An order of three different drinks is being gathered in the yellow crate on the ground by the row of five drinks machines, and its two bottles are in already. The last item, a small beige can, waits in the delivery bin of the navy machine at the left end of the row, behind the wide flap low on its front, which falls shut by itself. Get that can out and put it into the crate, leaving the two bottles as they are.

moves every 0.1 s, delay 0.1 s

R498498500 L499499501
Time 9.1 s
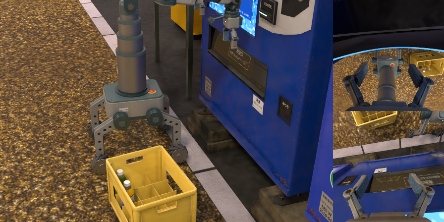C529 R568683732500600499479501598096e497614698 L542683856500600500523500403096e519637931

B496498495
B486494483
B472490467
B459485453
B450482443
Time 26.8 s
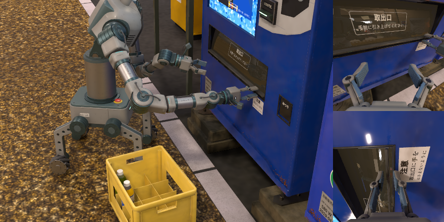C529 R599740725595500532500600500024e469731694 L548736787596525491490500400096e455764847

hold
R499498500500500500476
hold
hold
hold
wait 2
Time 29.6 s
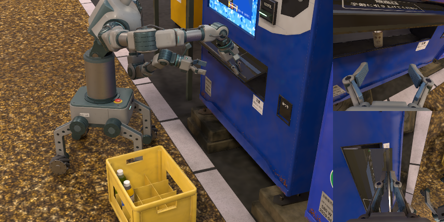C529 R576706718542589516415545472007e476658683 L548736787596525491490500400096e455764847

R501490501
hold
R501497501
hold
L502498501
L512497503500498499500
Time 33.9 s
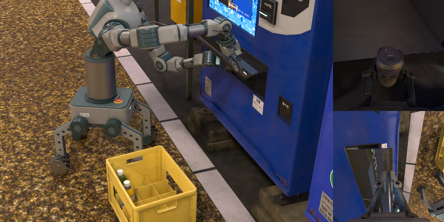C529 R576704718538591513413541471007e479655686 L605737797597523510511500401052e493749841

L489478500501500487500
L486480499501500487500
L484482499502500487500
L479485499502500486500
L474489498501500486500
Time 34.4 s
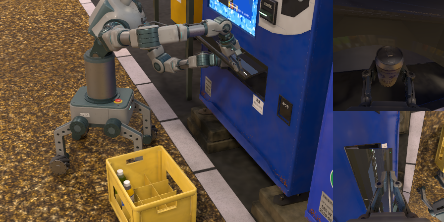C529 R576704718538591513413540471007e479655686 L597725796599497510510500401052e490752846

L470492498501499489500
L467494498500499492500
L464498497e483510505
L462502497500500500500
L461510497500500505500
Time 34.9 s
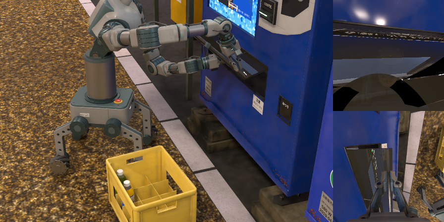C529 R576704718538591513413540471007e479655686 L583722795597480510511500401052e482758850

L461517496499500509500
L461521496499501512500
L461521496499504513500e469508501
R501498501 L462520496499508513500e472508509
R501500501500499497500 L464519495500511512500
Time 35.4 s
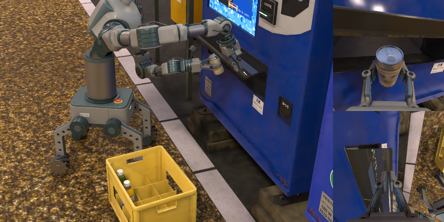C529 R576704718538591513413540471007e479655686 L559732792600497507507500400052e464763850

R502508501501499492500 L469518492501513510500
R503515501503499487500 L475518486501514509500
R504520502505499484500e486517487 L487519477501515508500
R506521502505499483500 L498519469502516506500
R507521503505499482500 L504518465502517505500e522498503
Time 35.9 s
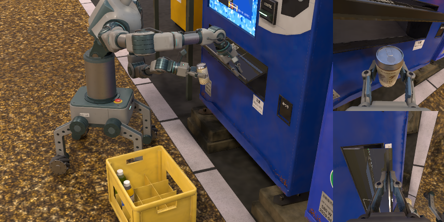C529 R577709718550585517420553473007e473660680 L545742787598514486486501401052e454766857

R509521503506500482500 L505519464502518505500e526497503
R510520504506500482500 L505519464502518504500e527495502
R511518504506500482500 L504518464502517504500e529494500
R512517505506499482500 L504517465502517505500
R513516506506499483500 L504517465503517505500
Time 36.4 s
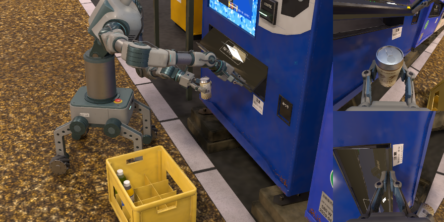C529 R582724719578557526445582482007e468672676 L547754765586524455453502412052e466764858

R514514507506499484500 L504516467502516504500
R514512508505498485500 L503515469502515504500
R514511508505498485500e504553511 L503512474502513503500
R515509509506499484500e503557517 L503508481501510503500
R516508509505499485500e503562525 L502505487501507502500
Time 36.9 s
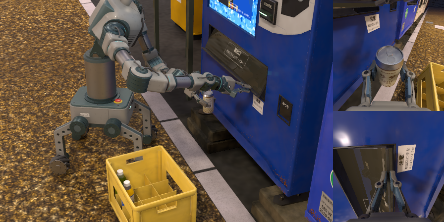C529 R589733722590531530470595490007e468700677 L549763749570532436432501427052e481759855

R515507508504499487500 L500501494500504501500
R512511504504500488500
R507507502503501492500 L500498500
R502502501
hold
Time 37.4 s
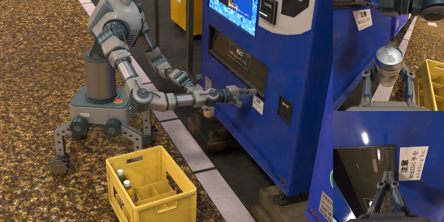C529 R598739725594505533496600498000e468727690 L550766744563535430426500433052e485757855

hold
R492498499500500500538
R485497497499500501540
R479497497497499504540
R476497501495497507540
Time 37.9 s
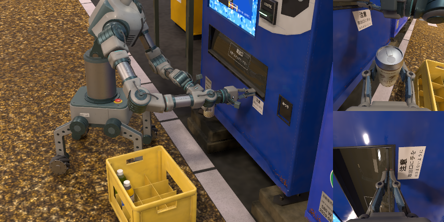C529 R595739724595504532496600498011e465728689 L550766744563535430426500433052e485757855

R478497506493496511540
R481499510491496515530
R483500509490496517500e513437482
R482501507490496517500
R482501508490496517500e515444495
